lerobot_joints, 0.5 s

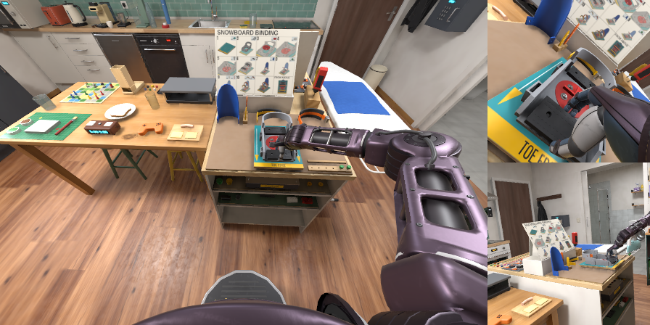R joints 87 37 -112 84 53 -44 72, 611 -152 55, 0 6 -100, 100 -1 0, 48, tips 13 6 104, 20 67 105, 5 67 105, -9 36 47, -18 35 42. Torso joints 714. Base. Head 0 50. Camera 128 -2 570, 64 0 -77, 0 -100 0
{"j1.pos": 86.9, "j2.pos": 37.3, "j3.pos": -112.3, "j4.pos": 84.2, "j5.pos": 52.6, "j6.pos": -43.5, "j7.pos": 71.6, "grip.pos": 59, "thumb_x.pos": 13.1, "thumb_y.pos": 6.3, "thumb_z.pos": 104.2, "index_x.pos": 20.1, "index_y.pos": 66.7, "index_z.pos": 105.0, "middle_x.pos": 5.3, "middle_y.pos": 66.5, "middle_z.pos": 104.9, "ring_x.pos": -8.6, "ring_y.pos": 35.6, "ring_z.pos": 47.3, "little_x.pos": -18.4, "little_y.pos": 35.3, "little_z.pos": 42.4, "t1.pos": 714.0, "forward.pos": 0.0, "left.pos": 0.0, "turn_left.pos": 0.0, "pan.pos": 0.3, "tilt.pos": 50.3}

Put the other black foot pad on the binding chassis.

{"j1.pos": 86.0, "j2.pos": 37.0, "j3.pos": -112.3, "j4.pos": 83.3, "j5.pos": 52.2, "j6.pos": -42.9, "j7.pos": 71.6, "grip.pos": 38, "thumb_x.pos": 16.0, "thumb_y.pos": 49.1, "thumb_z.pos": 92.3, "index_x.pos": 17.9, "index_y.pos": 44.2, "index_z.pos": 100.1, "middle_x.pos": 4.4, "middle_y.pos": 45.2, "middle_z.pos": 98.8, "ring_x.pos": -8.6, "ring_y.pos": 36.6, "ring_z.pos": 47.5, "little_x.pos": -18.6, "little_y.pos": 35.3, "little_z.pos": 43.3, "t1.pos": 713.7, "forward.pos": 0.1, "left.pos": -0.1, "turn_left.pos": 0.0, "pan.pos": 0.2, "tilt.pos": 50.3}
